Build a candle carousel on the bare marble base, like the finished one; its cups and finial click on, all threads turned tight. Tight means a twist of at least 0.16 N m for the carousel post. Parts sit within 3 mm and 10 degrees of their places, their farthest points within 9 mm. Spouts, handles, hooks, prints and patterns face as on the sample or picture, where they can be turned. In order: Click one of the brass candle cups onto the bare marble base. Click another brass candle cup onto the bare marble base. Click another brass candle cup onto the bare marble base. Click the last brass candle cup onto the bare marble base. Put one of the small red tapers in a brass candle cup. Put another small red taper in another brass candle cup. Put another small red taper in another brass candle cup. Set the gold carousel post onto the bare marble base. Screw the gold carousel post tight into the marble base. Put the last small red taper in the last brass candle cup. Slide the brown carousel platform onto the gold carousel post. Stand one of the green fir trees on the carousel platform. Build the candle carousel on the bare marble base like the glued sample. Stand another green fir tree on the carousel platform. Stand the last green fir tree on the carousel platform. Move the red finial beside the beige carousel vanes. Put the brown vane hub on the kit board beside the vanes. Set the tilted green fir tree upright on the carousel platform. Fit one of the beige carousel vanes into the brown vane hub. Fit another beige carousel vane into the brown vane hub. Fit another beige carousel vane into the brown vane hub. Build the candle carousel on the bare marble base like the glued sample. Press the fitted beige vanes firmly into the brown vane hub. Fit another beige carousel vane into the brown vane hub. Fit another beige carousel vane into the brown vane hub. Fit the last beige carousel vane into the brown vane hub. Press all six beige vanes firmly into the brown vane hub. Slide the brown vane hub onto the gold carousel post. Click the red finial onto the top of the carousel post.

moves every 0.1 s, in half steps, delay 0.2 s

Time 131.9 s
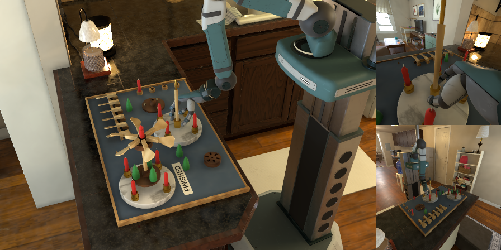C540 R490758568465583456420498560023t515521624i515573625m506544574e524630576

R496498498515484488500
R498498499508490493500i500496500
Rt500503500i500496500
Ri500496500
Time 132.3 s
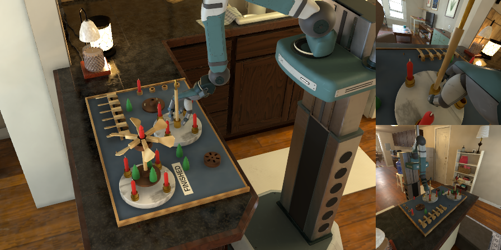C540 R489758568479591464413499549018t515524624i515570625m506544574e526624575

R500500500500500500500t500503500i500496500
Rt500503500i500501500
R502500501497502501500t500503500
R502502501494506504500t500503500
R501502503489512508500t500503500
